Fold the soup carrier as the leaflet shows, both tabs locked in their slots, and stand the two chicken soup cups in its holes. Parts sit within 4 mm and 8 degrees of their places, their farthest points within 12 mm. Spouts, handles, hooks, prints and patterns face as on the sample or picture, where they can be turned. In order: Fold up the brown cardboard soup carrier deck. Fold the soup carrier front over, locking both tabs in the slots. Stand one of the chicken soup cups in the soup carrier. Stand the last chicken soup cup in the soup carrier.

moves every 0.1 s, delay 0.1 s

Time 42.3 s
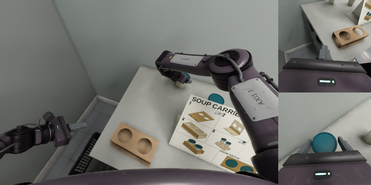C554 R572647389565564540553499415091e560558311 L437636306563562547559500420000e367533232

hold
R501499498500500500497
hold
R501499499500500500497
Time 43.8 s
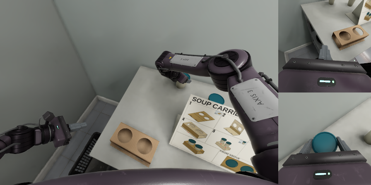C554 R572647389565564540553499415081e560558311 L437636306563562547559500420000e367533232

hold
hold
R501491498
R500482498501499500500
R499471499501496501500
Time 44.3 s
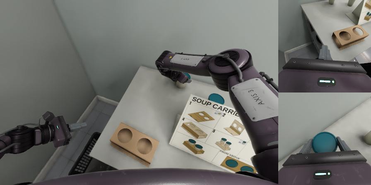C554 R572644389565564541553499415081e562556311 L437636306563562547559500420000e367533232

R496463497500491501500
R484466492500485500500
R469476486500479500500
R458488482500477500500
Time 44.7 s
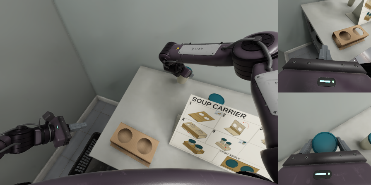C554 R564630386554564555571500430081e573542309 L437636306563562547559500420000e367533232

R453496480500477500500
R452500479500476500500e510498497
R452499478500476500500e510500497
R455499475500476500500
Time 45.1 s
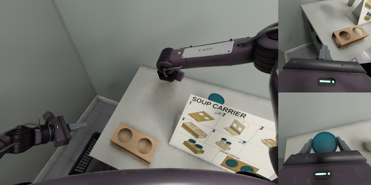C554 R545629379534564569590500456081e578538307 L437635306563562547559500420000e368533232

R456499473500476500500
R457500469500476500500e510498496
R459500466500476500500e513500495
R462500463500476500500e516503494
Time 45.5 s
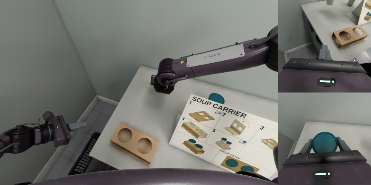C554 R525629367506564576600499492081e582536305 L437635306563562547559500420000e368533232

R464500461500476501500e518506494
R466500459500476501500e521508491
R468500456500476500500e522513490
R470500455500476500500e521517491
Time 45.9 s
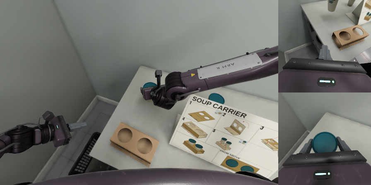C554 R507629347475564572594499533081e591540301 L437635306563562547559500420000e367533232

R471500454500476501500e521520490
R471501454500476501500e518522489
R471500454500475500500e513520492
R472500454500475500500e509519493
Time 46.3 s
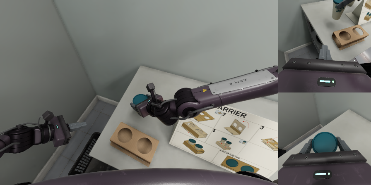C554 R493629327451564558576499565081e598548297 L437635306563562547559500420000e367532232

R472500453500476501500e502513498
R473501453500476501500
R474501455500477500500
R481501465500482500500
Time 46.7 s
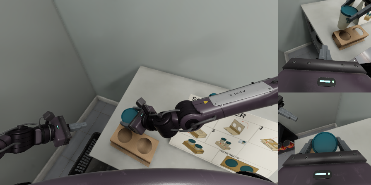C554 R480631307433564537548499588081e596553299 L437636306563562547559500420000e367533232

R488500476499489500500
R495499488499495500500
R500499496500498500500
hold
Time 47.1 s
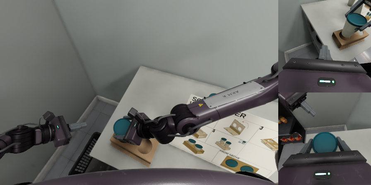C554 R477631301429564529538500592081e594553300 L437636306563562547559500420000e368533232

hold
R501499499
hold
hold
R500500499
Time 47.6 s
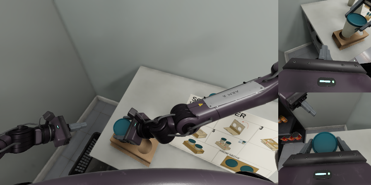C554 R477631301429565529538500593081e594553300 L437636306563562547559500420000e367533232

hold
hold
hold
R502504499500501501500
R502511500500502501500e501516497
